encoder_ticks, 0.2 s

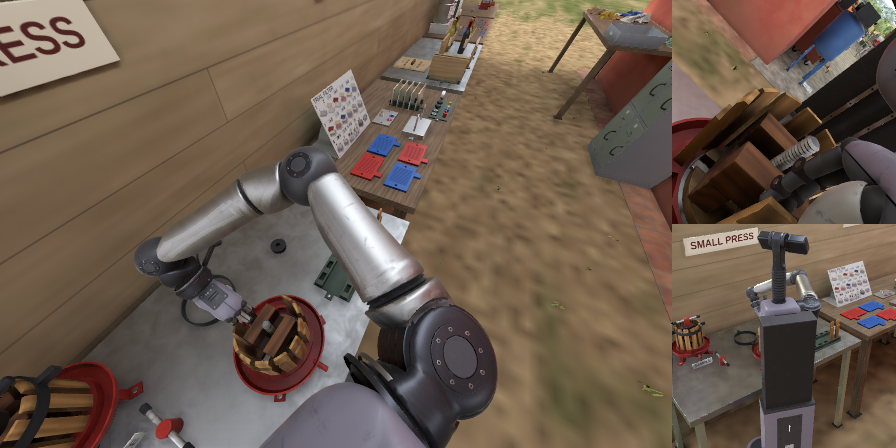R joints 106 12 62 91 -43 -92 -129, 358 10 201, -2 -5 -100, -96 -29 4, 12, tips 11 26 104, 19 50 106, 5 52 105, -8 36 48. Torso joints 847. Base. Head -40 52. Camera 109 -49 712, 47 -39 -79, -64 -77 0
3253,2180,2759,3087,1554,996,577,12,11,26,104,19,50,106,5,52,105,-8,36,48,847,0,0,2048,1594,2640

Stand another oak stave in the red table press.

3296,2238,2766,3121,1595,990,620,18,12,24,104,20,56,106,5,54,105,-8,33,53,847,0,0,2048,1594,2641
